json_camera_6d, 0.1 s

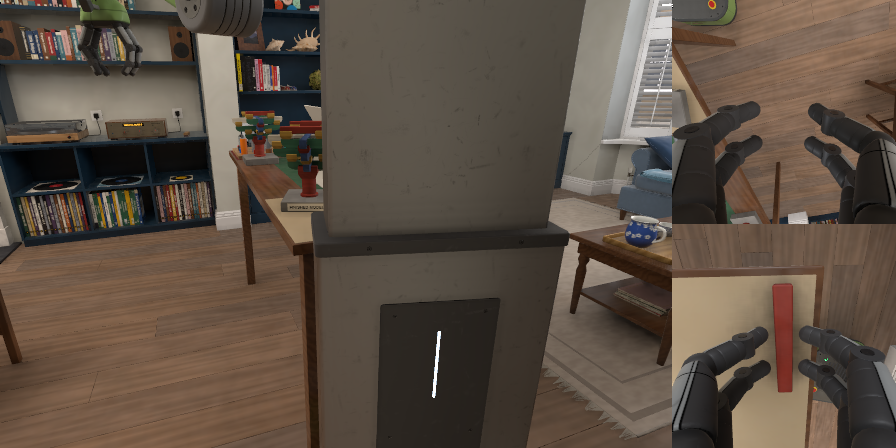R 523 -75 1134, 1 95 33, 34 30 -89, 28, tips 18 -22 147, 18 22 147, -18 22 147, -18 -22 146. L -515 -360 924, 1 94 33, -100 3 -4, 43, tips 18 30 147, 18 -30 147, -18 -29 147, -18 29 147. Base. Camera 1158, -1 -94 -33
{"right": {"position": [0.523, -0.075, 1.134], "rotation": [0.941, -0.116, 0.318, 0.339, 0.304, -0.890], "gripper": 0.028, "thumb": [0.018, -0.022, 0.147], "index": [0.018, 0.022, 0.147], "middle": [-0.018, 0.022, 0.147], "ring": [-0.018, -0.022, 0.146]}, "left": {"position": [-0.515, -0.360, 0.924], "rotation": [0.051, 0.330, -0.942, -0.999, 0.025, -0.045], "gripper": 0.043, "thumb": [0.018, 0.030, 0.147], "index": [0.018, -0.030, 0.147], "middle": [-0.018, -0.029, 0.147], "ring": [-0.018, 0.029, 0.147]}, "base": [0.000, 0.000, 0.000]}

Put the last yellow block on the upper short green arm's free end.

{"right": {"position": [0.523, -0.064, 1.138], "rotation": [0.941, -0.118, 0.318, 0.339, 0.306, -0.890], "gripper": 0.028, "thumb": [0.018, -0.022, 0.147], "index": [0.018, 0.022, 0.147], "middle": [-0.018, 0.022, 0.147], "ring": [-0.018, -0.022, 0.146]}, "left": {"position": [-0.515, -0.359, 0.924], "rotation": [0.051, 0.329, -0.943, -0.999, 0.026, -0.044], "gripper": 0.044, "thumb": [0.018, 0.030, 0.147], "index": [0.018, -0.030, 0.147], "middle": [-0.018, -0.030, 0.147], "ring": [-0.018, 0.029, 0.147]}, "base": [0.000, 0.000, 0.000]}
